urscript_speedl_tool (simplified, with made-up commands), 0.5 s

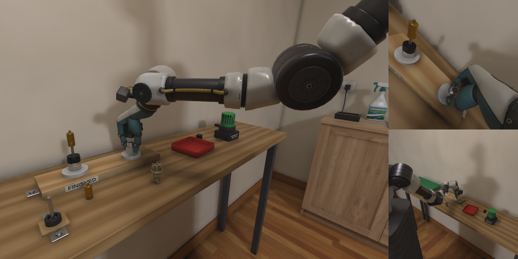R -182 218 528, 0 100 0, -86 0 51, 12, tips 14 28 125, 15 66 126, 6 44 70, -10 42 62, -21 41 56. Base. Camera 1068, 1 28 96, 100 -4 0

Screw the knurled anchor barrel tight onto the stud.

speedl(in_tool([0.000, 0.000, 0.000, 0.00, 0.00, 0.00]), a=5)
rq_move(232)
set_thumb([-0.032, 0.008, 0.000])
set_index([0.031, -0.009, -0.001])
set_middle([0.000, 0.000, 0.000])
set_ring([0.000, 0.000, 0.000])
set_little([0.000, 0.000, 0.000])
set_base([0.000, 0.000, 0.000])
